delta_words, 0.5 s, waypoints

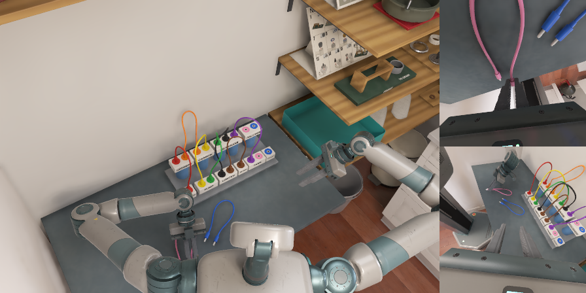R 342 1252 859, -64 77 -2, -4 0 100, 40. L -50 1510 637, 14 79 -60, 97 0 23, 11. Base. Camera 1559, 3 78 62, 100 -3 0

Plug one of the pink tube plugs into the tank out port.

R right 0 tipaway 0 L right 29 up 133 away 27 tipaway 16 cw 8 tipleft 3 close 11 B500499500
